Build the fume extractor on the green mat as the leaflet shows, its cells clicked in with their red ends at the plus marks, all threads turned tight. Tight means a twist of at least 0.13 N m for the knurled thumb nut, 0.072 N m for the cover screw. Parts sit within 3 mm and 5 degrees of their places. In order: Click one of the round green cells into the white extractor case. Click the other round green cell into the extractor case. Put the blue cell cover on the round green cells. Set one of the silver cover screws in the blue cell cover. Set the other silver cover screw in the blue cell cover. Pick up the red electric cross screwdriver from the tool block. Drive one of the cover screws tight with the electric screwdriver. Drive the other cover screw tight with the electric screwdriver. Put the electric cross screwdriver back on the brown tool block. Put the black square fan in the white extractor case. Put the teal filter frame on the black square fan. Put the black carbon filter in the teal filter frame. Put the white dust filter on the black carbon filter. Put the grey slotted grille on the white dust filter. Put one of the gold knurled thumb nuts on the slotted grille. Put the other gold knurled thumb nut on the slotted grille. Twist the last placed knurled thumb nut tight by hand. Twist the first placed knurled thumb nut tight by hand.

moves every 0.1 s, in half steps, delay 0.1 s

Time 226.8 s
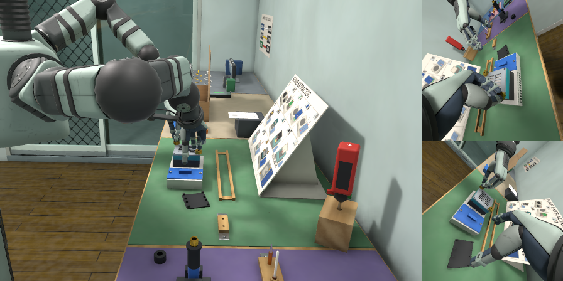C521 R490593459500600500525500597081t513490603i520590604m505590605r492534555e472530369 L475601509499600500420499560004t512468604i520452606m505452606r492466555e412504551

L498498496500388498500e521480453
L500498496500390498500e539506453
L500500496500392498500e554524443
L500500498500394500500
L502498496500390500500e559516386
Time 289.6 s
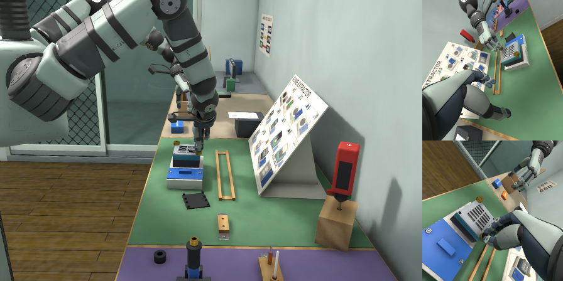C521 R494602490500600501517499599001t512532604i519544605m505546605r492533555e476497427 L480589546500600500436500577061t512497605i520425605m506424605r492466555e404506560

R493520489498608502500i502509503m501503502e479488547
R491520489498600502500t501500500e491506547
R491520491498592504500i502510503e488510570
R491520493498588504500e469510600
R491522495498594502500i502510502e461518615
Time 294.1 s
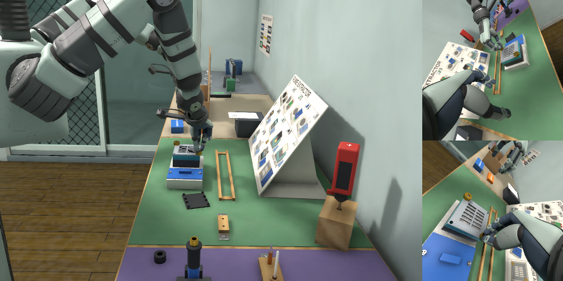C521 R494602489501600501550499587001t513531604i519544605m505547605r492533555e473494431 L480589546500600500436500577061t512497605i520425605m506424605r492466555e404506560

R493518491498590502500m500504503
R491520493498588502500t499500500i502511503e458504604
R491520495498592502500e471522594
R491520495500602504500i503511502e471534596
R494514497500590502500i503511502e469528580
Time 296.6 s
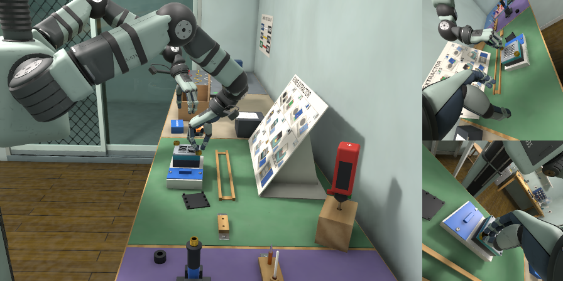C521 R494601490500600500401500489003t512531604i520547605m505547605r492533555e479515452 L480589546500600500436500577061t512497605i520425605m506424605r492466555e403505560

R496522498500494500500
R499518494500554500500
R501518494500598500500i500502501
R504518496500616500500m500503501
R503518494500620502500i501505502
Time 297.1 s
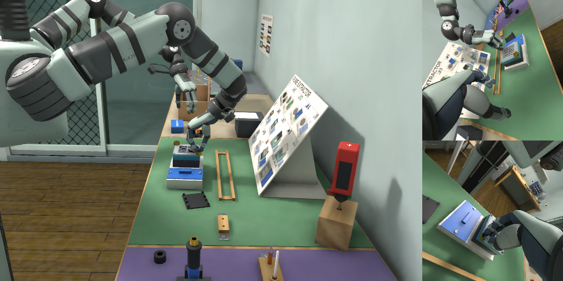C521 R493602490501600500406500535001t512531604i519544604m505545604r492533555e481511444 L480589546500600500436500577061t512497605i520425605m506424605r492466555e403506560

R503518494500620502500i501506502
R501518492500620502500m501504502e496464432
R501516492498620502500t501501500i501507502e491466443
R499518490498618502500i501508503e487470461
R497518490498618502500e482472486
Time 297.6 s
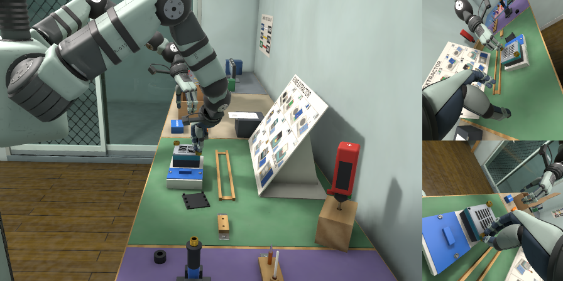C521 R494602489500600501484499599001t512532604i519544604m505546604r492533555e478499428 L480589546500600500436500577061t512497605i520425605m506424605r492466555e404506560

R495518491498618502500t501500501i502509504m501504503e476474515
R495518491498612502500e473480541
R493518491498604502500i502510503m500504503e480492553
R493520493498596502500m500504502e476498573
R493520493498590502500i502511502e462502601
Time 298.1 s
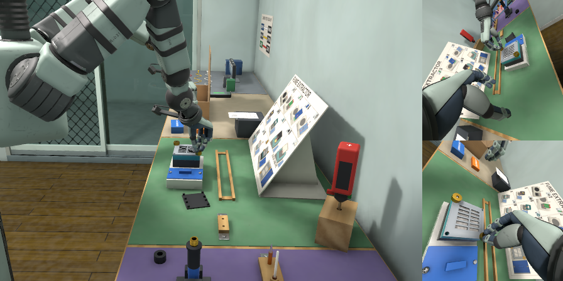C521 R494602489501600501571499570001t513532605i519544605m505547605r492533555e470493437 L480589546500600500436500577061t512497605i520425605m506424605r492466555e404506560

R491520493498590502500t500499500e464514603
R491520495498600502500i502511503e475532596
R494516497500598504500t500498500
R494504497500562502500t500498500i503511503
R495496495500524502500m500502502
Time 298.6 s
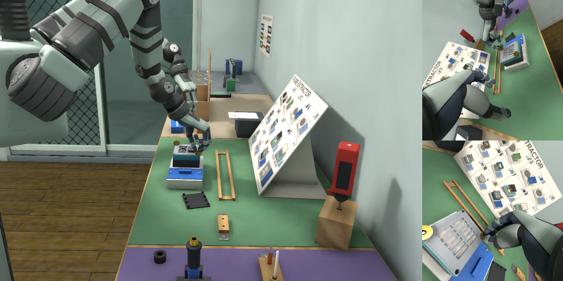C521 R493601489501600500600499502005t513531605i520548606m506550606r492533555e461495457 L480589546500600500436500577061t512497605i520425605m506424605r492466555e404506560

R497496494t499500500
R497496494t500501500i499497499m500499501
Ri498492498
Ri498492498m499498500
Rm499498499
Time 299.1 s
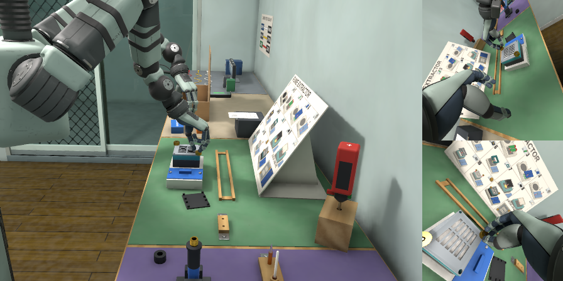C521 R492601489500600500600500500005t513532605i520549606m505549607r492533555e460495456 L480589546500600500436500577061t512497605i520425605m506424605r492466555e403505560

Rm500498498
R502500498
R502500496
R502500496
hold
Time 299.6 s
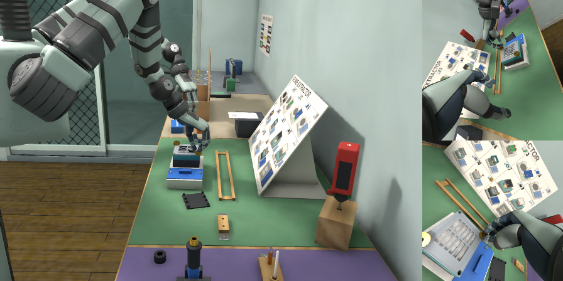C521 R493601488500600500600500500003t513532605i520548606m505547605r492533555e460495456 L480589546500600500436500577061t512497605i520425605m506424605r492466555e403506560

hold
R498500498500494500500
R500498500500456500500
R500498498500416500500e536484427
R501500494500400500500e531480418
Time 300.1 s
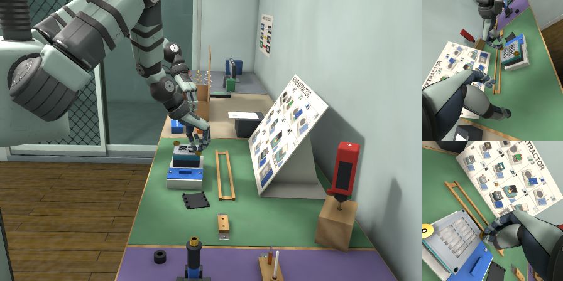C521 R493601489500600500596500530003t513532605i520548606m505547605r492533555e464493449 L480589546500600499436500577061t512497605i520425605m506424605r492466555e403505560

R501500494500400500500e520484429
R502496498500404500500e526496430
R502496500502406500500i500499500
R502496502502406500500
R502500500500398500500
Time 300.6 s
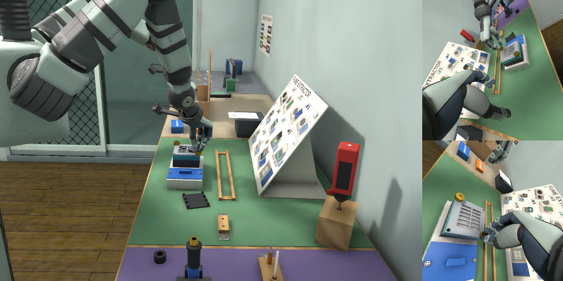C521 R493601489500600499539501592003t513532605i520547606m505547605r492533555e472493430 L480589546500600500436500577061t512497605i520425605m506424605r492466555e403506560

R502500500500388500500
R502498500500384500500
R500498500500384500500
R498498502500386500500
R498500502500386500500
